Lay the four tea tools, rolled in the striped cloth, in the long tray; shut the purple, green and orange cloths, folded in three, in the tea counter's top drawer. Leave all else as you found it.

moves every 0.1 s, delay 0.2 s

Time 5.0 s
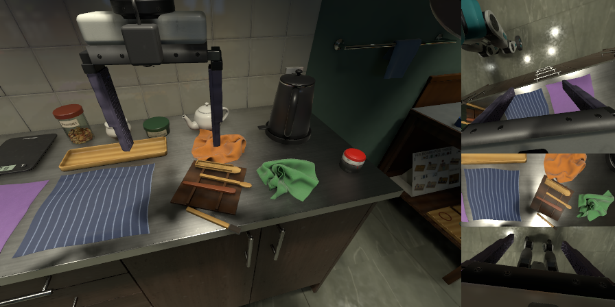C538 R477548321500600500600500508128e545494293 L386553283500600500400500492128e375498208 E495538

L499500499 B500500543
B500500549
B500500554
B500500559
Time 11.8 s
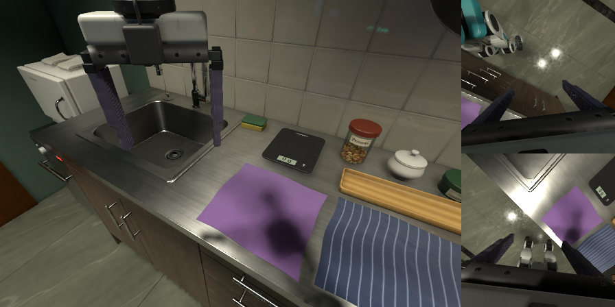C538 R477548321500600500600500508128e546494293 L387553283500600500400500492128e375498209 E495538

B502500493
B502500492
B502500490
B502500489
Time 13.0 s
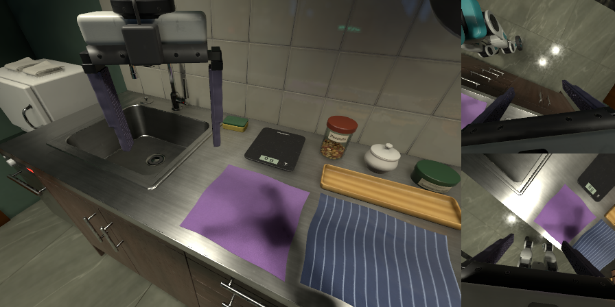C538 R477548321500600500600500508128e546494293 L386553283500600500400500492128e375498210 E495538

B504500483
B504500483
B503500483
B503500483
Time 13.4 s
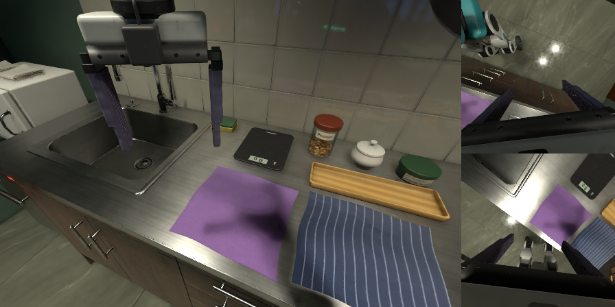C538 R477548321500600500600500508128e546494293 L386553283500600500400500492128e375498211 E495538

B503500484
B503500485
B502500486
B502500487
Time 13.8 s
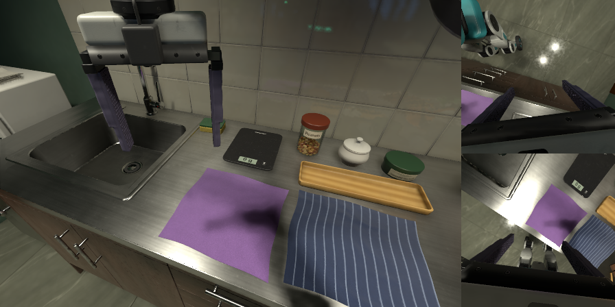C538 R477548321500600500600500508128e546494293 L386553283500600500400500492128e375498210 E495538

B502500488
B502500489
B502500490
B502500492
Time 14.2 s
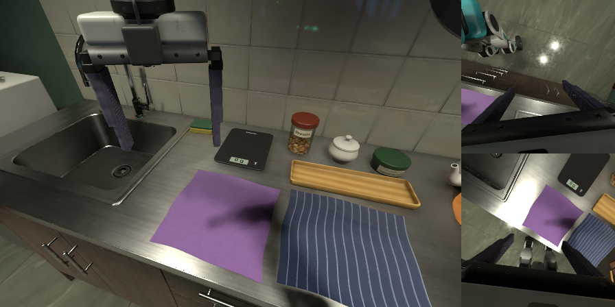C538 R477548321500600500600500508128e546494293 L386553283500600500400500492128e375498210 E495538

B501500494
B501500495
hold
hold
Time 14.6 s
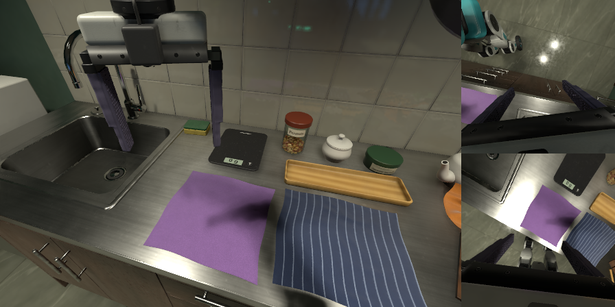C538 R477548321500600500600500508128e546494293 L386553283500600500400500492128e375498210 E495538

B500500499
hold
B500500499
B500499498
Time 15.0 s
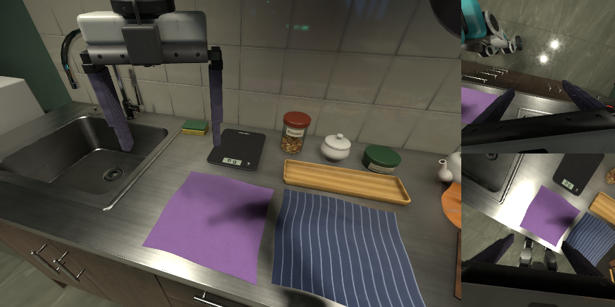C538 R477548321500600500600500508128e546494293 L386553283500600500400500492128e375498209 E495538

B501500497
B501500497
B501500497
B501500496
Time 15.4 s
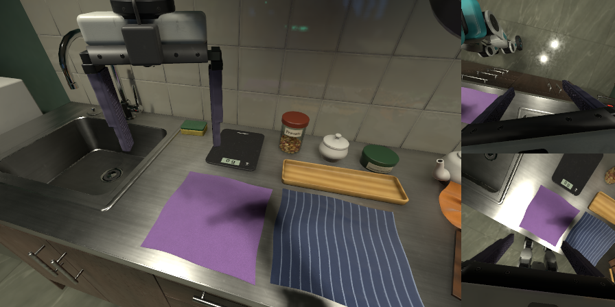C538 R477548321500600500600500508128e546494293 L386553283500600500400500492128e375499210 E495538

B501500495
B501500494
B501500494
B501500494
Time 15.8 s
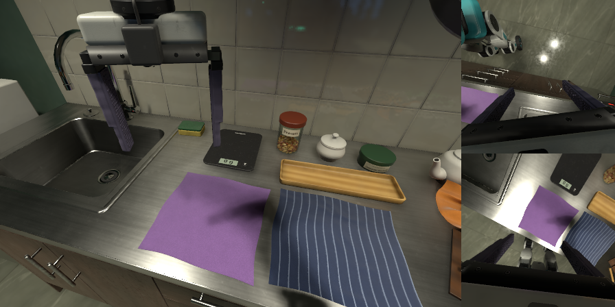C538 R477548321500600500600500508128e546494293 L386553283500600500400500492128e375499210 E495538

B501500494
B501500493
B501500493
B502500492
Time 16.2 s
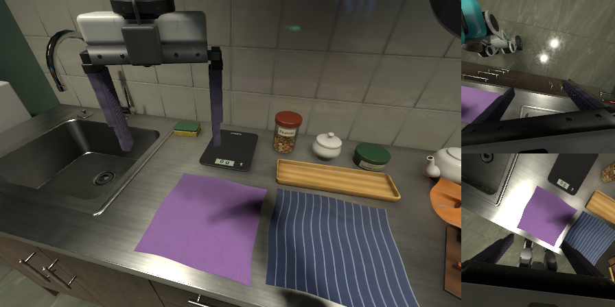C538 R477548321500600500600500508128e546494293 L386553283500600500400500492128e375498210 E495538

B502500492
B502500492
B499499510
B497497523
